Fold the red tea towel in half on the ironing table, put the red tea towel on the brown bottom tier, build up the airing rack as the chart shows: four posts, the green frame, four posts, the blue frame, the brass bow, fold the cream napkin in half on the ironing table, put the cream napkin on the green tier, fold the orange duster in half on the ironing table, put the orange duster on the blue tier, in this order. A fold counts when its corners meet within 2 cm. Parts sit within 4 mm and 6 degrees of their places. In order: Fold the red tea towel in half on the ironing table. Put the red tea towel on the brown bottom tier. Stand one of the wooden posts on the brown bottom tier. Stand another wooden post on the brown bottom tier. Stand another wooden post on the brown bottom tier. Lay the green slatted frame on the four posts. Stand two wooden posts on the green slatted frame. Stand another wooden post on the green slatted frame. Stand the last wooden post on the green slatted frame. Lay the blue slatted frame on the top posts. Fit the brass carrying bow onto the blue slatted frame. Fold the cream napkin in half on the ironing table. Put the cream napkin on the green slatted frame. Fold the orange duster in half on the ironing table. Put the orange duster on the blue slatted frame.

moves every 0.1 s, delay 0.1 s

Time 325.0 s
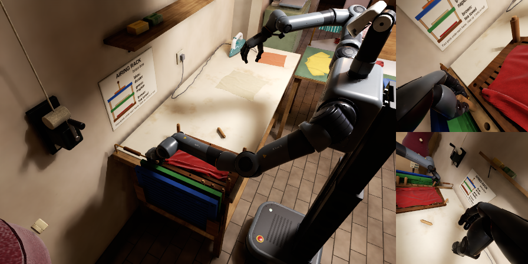C543 R571655551500600500401500490040t517519624i526575625m506575625r485575621e684604554 L450741450500600500577500436010t517465623i525438625m506439624r487459562e546676393

hold
hold
L500499500r500499497
L500497500
L500495500
L500494499
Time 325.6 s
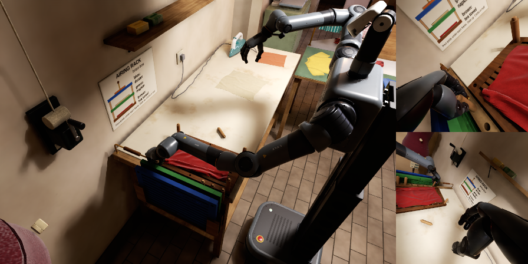C543 R571655551500600500401500490040t517519624i526575625m506575625r485575621e684604554 L450740450500600500577500436010t517465623i525438625m506439624r487459557e546676392

L500494500r500499499
L500495500
L500495500
L500495500
L500496501
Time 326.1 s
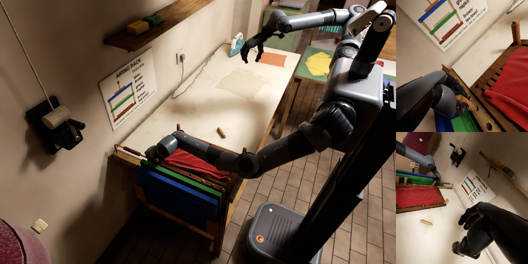C543 R571655551500600500401500490040t517519624i526575625m506575625r485575621e684604554 L450737449500600500577500436010t517465623i525438625m506439624r486458556e546676391

L500498500
hold
hold
hold
L501493501
L501486502
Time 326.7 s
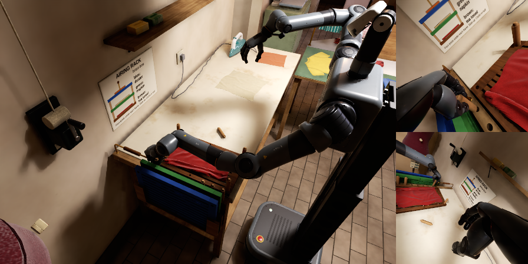C543 R571655551500600500401500490040t517519624i526575625m506575625r485575621e684604554 L450736450500600500577500436010t517465623i525438625m506439624r486458556e546676391

L503480505
L504477509
L503480517
L501485523
L496490526
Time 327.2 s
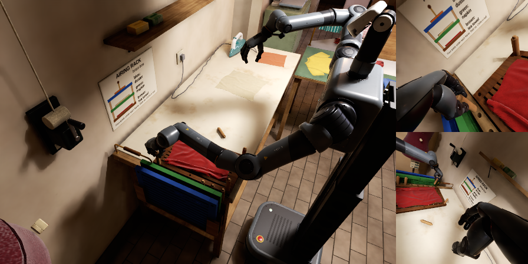C543 R571655551500600500401500490040t517519624i526575625m506575625r485575621e684604554 L451726454500600500577500436010t517465623i525438625m506439624r486458556e545675390

L490494523
L490501518
L492506511
L496509504
L499509501
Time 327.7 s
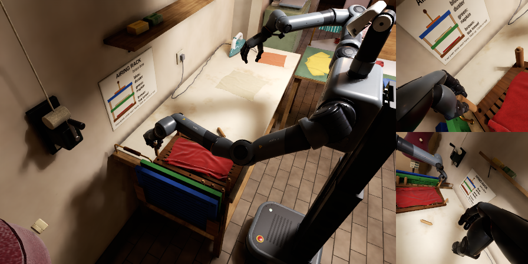C543 R571655551500600500401500490040t517519624i526575625m506575625r485575621e684604554 L448725465500600500577500436010t517465623i525438625m506439624r486458556e541669403

L501506499
hold
hold
hold
L500501500
L501503499501500501500
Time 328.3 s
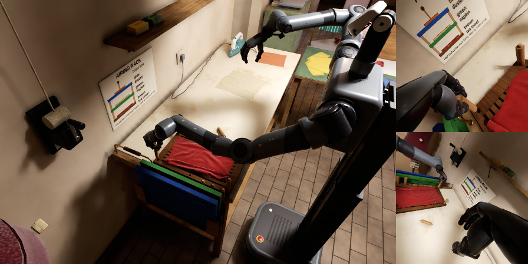C543 R571655551500600500401500490040t517519624i526575625m506575625r485575621e684604554 L448728465500600500577500436010t517465623i525438625m506439624r486458556e542670403

L501505499502500501500
L501507498502500501500
L502507499502500500500
L502506499502500500500
L501504499
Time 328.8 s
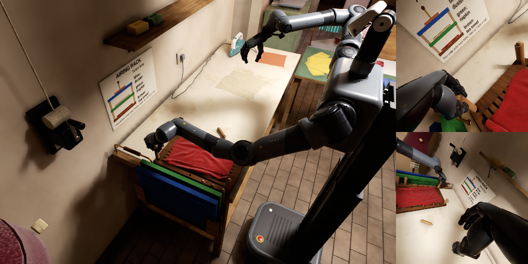C543 R571655551500600500401500490040t517519624i526575625m506575625r485575621e684604554 L448730465499600503577503436010t517465623i525438625m506439624r486458556e543672402

L501502499
hold
L500500500
hold
L500500500
hold
